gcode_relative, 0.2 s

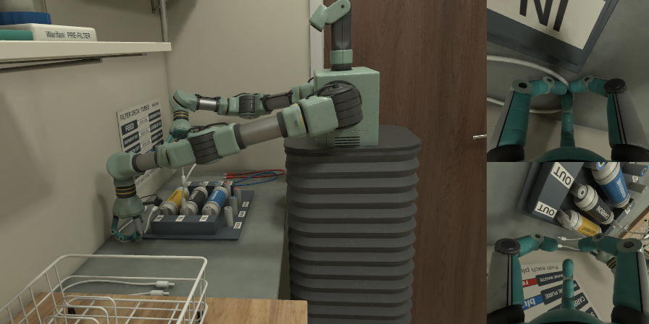R 609 -169 163, -9 54 -84, -4 84 55, 33, tips 0 -24 133, 21 12 133, -21 12 132. L 670 205 0, 0 0 -100, -79 62 0, 5, tips 0 10 133, 7 -6 132, -10 -7 131. Base. Camera 136 1293 552, 15 -95 -27, -99 -14 -6

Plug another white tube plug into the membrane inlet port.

T2 G91 G1 X0.8 Y9.0 Z16.0 A0.0 B0.0 C0.0 S0.0
